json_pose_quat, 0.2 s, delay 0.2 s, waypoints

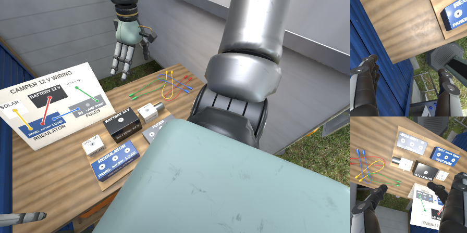R 422 -422 372, 3 3 -100, 3 100 3, 88, tips 0 -57 145, 23 99 133, 0 49 146, -23 99 133. L 481 130 220, 17 0 -99, -83 -54 -15, 126, tips 0 76 145, 23 -74 147, 0 -74 147, -23 -74 147. Base. Head -63 54. Camera 87 -67 679, 26 -53 -81, -89 -45 0
{"right": {"position": [0.422, -0.422, 0.372], "rotation": [0.015, 0.013, 1.000, 0.013], "gripper": 0.088, "thumb": [0.000, -0.057, 0.145], "index": [0.023, 0.099, 0.133], "middle": [0.000, 0.049, 0.146], "ring": [-0.023, 0.099, 0.133]}, "left": {"position": [0.481, 0.130, 0.220], "rotation": [0.043, -0.874, 0.479, -0.073], "gripper": 0.126, "thumb": [0.000, 0.076, 0.145], "index": [0.023, -0.074, 0.147], "middle": [0.000, -0.074, 0.147], "ring": [-0.023, -0.074, 0.147]}, "base": [0.000, 0.000, 0.000], "head": [-1.105, 0.936]}

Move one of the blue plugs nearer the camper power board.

{"right": {"position": [0.403, -0.514, 0.315], "rotation": [0.041, 0.033, 0.998, 0.018], "gripper": 0.060, "thumb": [0.000, -0.045, 0.143], "index": [0.023, 0.103, 0.129], "middle": [0.000, 0.030, 0.131], "ring": [-0.023, 0.103, 0.129]}, "left": {"position": [0.481, 0.131, 0.220], "rotation": [0.040, -0.875, 0.477, -0.071]}, "base": [0.001, 0.000, 0.000], "head": [-1.093, 0.932]}
